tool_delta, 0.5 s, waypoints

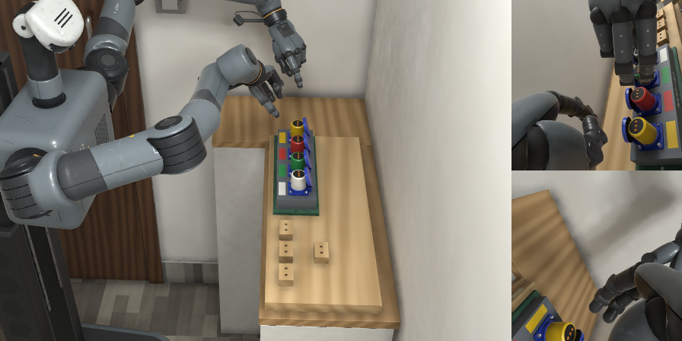R 53 964 1441, 51 86 -1, 2 0 100, 56, tips 16 11 124, 27 83 125, 6 83 124, -13 41 67. L 98 962 1583, 17 99 0, -53 10 85, 0, tips 35 -77 95, 29 -110 121, 6 -40 64, -13 -38 59. Base. Camera 1175, 0 63 77, 100 -1 0

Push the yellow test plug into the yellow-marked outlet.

done
